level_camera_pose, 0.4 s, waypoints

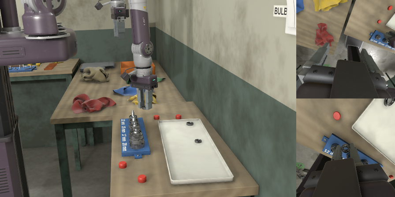R -26 388 1238, 1 100 0, 78 0 -63, 26. L -134 141 1511, 0 100 0, 27 0 -96, 94. Base. Camera 473, -1 28 96, 100 4 0
R494597559501600500578500437026 L467535628500600500527500404094 B500500500

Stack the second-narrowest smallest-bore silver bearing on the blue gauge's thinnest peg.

R481598562500600500578500437015 L467535628500600501527500404094
